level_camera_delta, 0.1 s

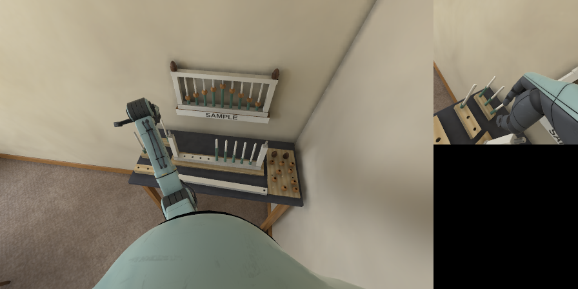R -306 630 581, -1 100 5, -24 -5 97, 14, tips 19 33 149, 21 79 150, 8 52 89, -13 48 80. Base. Head -9 53. Camera 1687, 0 79 61, 100 0 0

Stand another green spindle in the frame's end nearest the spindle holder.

R448504508501502501500t500500500i500500500m500500500r500500500 B500500500 E500500
